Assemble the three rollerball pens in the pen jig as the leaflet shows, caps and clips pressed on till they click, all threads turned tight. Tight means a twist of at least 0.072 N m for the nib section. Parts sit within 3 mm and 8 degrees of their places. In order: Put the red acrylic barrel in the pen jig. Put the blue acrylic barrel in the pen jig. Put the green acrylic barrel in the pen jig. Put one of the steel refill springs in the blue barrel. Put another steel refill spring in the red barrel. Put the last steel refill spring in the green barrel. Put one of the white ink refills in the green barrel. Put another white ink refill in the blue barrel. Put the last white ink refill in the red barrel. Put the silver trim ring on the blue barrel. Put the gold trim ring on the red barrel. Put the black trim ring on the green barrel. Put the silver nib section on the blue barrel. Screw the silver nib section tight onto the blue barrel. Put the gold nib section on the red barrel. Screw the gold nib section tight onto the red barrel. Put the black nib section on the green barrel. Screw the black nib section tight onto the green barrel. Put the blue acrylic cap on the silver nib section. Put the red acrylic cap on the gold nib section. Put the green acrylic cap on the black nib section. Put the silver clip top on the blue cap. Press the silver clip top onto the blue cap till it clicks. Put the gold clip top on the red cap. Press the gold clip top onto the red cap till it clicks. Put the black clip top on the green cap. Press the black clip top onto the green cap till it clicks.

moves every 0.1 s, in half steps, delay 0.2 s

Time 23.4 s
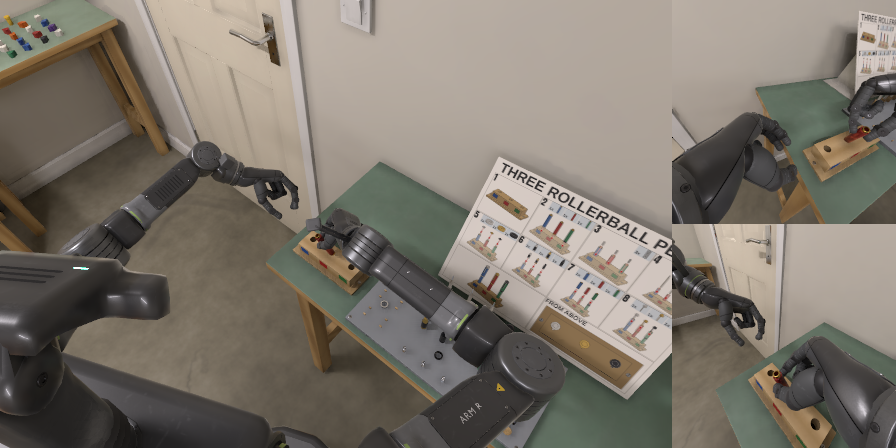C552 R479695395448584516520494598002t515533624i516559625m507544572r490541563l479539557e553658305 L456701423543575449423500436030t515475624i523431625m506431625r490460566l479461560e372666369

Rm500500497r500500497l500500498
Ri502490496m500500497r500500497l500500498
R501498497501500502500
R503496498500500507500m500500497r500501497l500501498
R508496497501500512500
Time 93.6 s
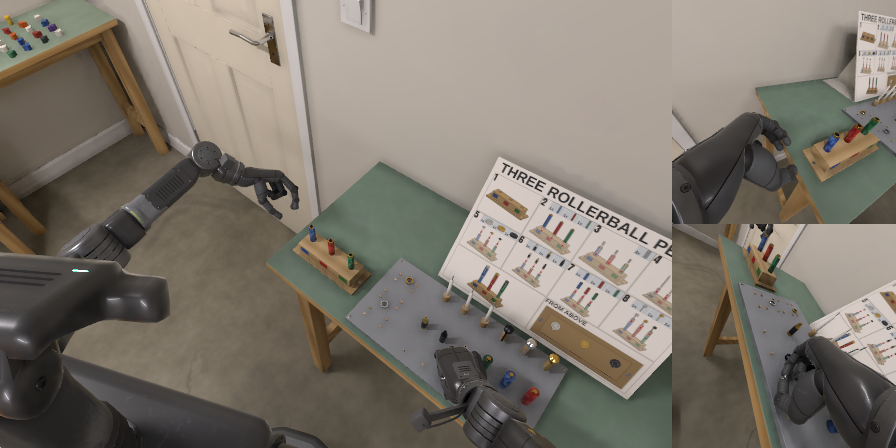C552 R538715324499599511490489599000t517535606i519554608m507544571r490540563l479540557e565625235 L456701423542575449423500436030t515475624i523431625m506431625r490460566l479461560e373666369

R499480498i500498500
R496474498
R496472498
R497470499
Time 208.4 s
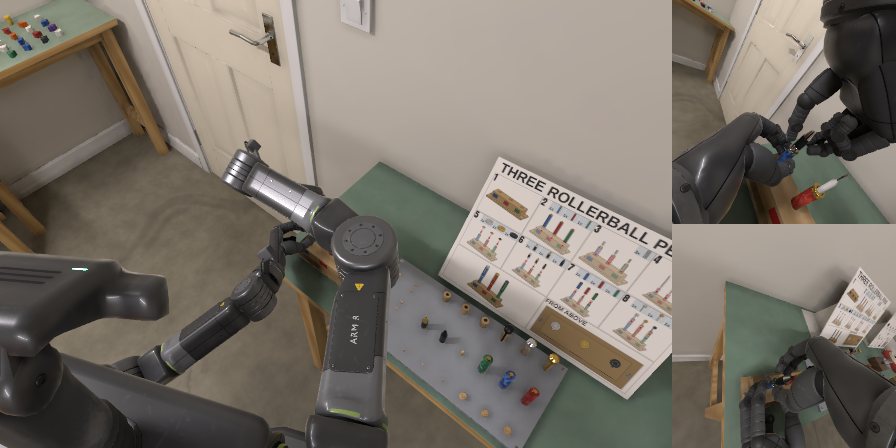C552 R472690405501600500595499530021t515529624i524565625m507565625r490541560l478540555e503633342 L471700405580530552554500416010t515466624i524442625m507441625r490457556l478458551e383711321

R501496497501386502500r500500502
R501498497498386501500r500500502
R501498497498386501500l501500501e579502456
R499498498501392502500r500499501 Lt502491498m499507497
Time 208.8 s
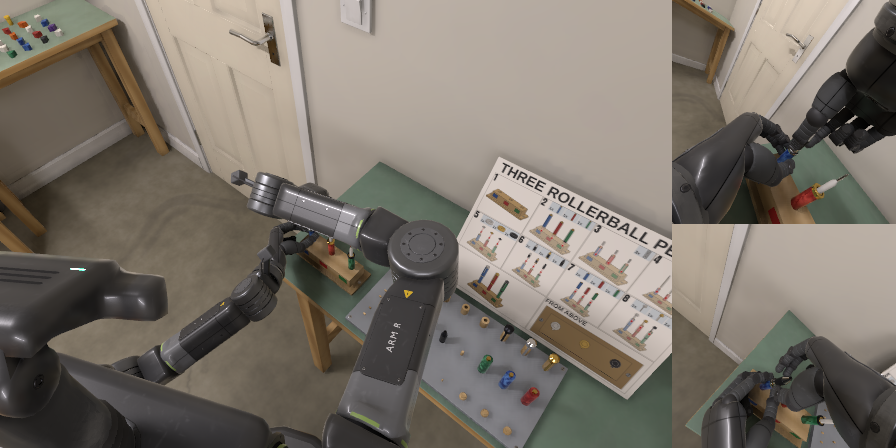C552 R472690405500600500548500588018t515530624i524563625m507563625r490541564l478540558e523630336 L471700405580530552555500416010t515466624i524442625m507441625r490457556l478458551e382710321

R500496500501400502500e546494468
R500498500501406502500l500499501
R501496502499414503500
R500498500499418503500
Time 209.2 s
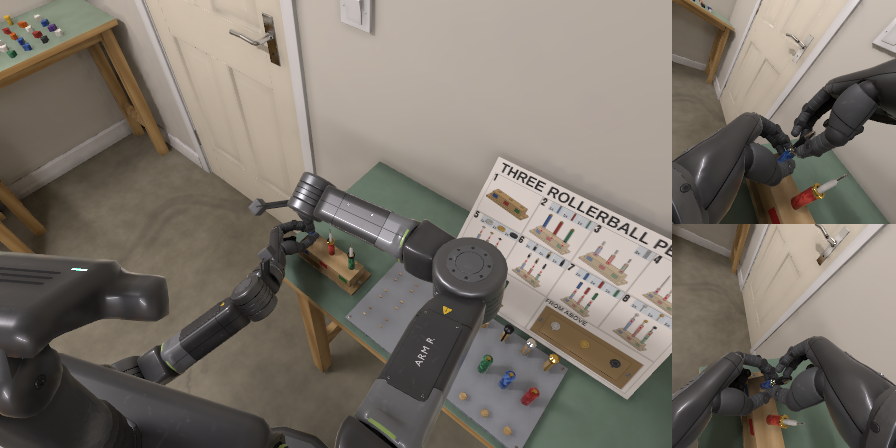C552 R472690405501600499478501598018t515530624i524563625m507563625r490540566l479540559e535631328 L472700405580530552555500416010t516467624i524442625m507441625r490457556l478458551e382711321

R498498501499418503500
R497498499501414502500e477534516
R497498499500412500500
R500496500500404500500
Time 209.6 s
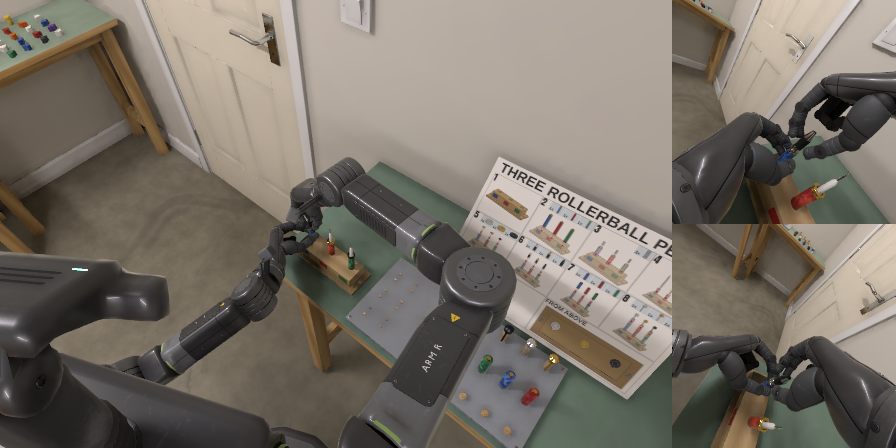C552 R472690405501600499430501571018t515530624i524563625m507563625r490540566l478539560e537635327 L472700405580530552555500416010t516467624i524442625m507441625r490457556l478458551e383711321

R499500498500398500500
R499500498501408502500
R499498498500424500500
R501498497499434498500
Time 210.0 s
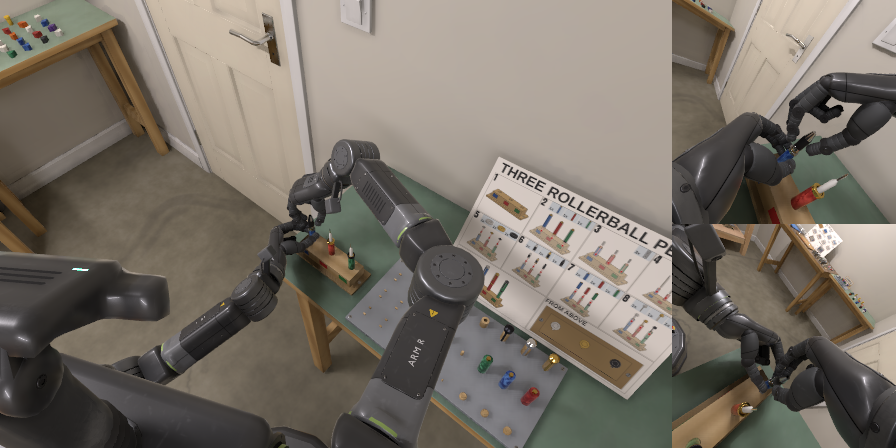C552 R472690405500600499401500517018t515530624i524563625m507563625r490540566l478539560e526641334 L472700405580530552555500416010t516467624i524442625m507441625r490457556l478458551e383711321

R498496497502446499500
R498498497502468499500
R501498497501488497500
hold
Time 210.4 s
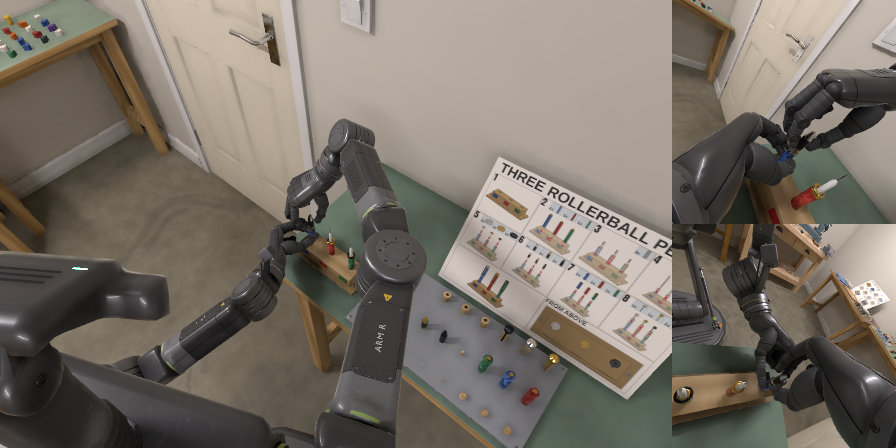C552 R472690405499600500404499471018t515530624i524563625m507563625r490540566l478539560e507640341 L471700405580530552555500416010t516467624i524442625m507441625r490457556l478458551e383711321

hold
hold
hold
R501498497500502500500t500505500i500496500m500496500 Lt500490497i499504499
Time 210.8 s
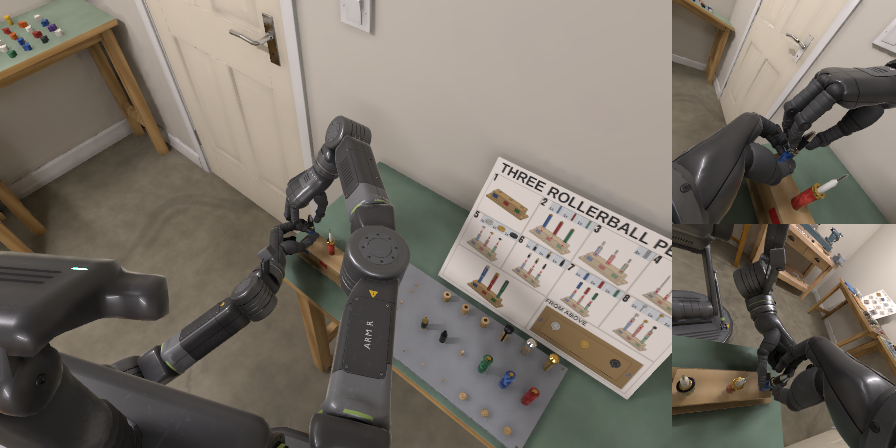C552 R472690405500600500406500466018t515530624i524563625m507563625r490540566l478539560e503639342 L471700405580530552555500416010t516467624i524442625m507441625r490457556l478458551e383711321

R501496497500506500500i500495500
R501498497500508500500t500505500i500495500m500495500
R501498497500508500500t500505500i500495500m500495500
R501498497500510500500t500501500i500495500m500495500
R501498497500516500500m500495500e535500491
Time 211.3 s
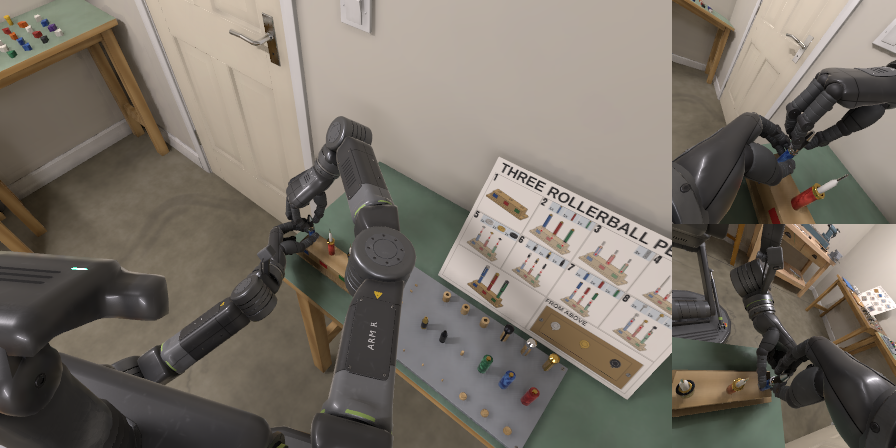C552 R472690405500600499405500470009t515534625i524558626m507559625r490540566l478539560e505640341 L471700405580530552555500416010t515467624i523442625m507441625r490457556l478458551e382711321

R501498497502540499500t500500499i499500499m500495500
R501498497502564499500t501505499i499497499m499500500
R502498496501584502500t501510498i499496499m499499499r500500499l501501499e609504454
R501498497501594502500t502514496i499493498m499497497r500500497l501500497
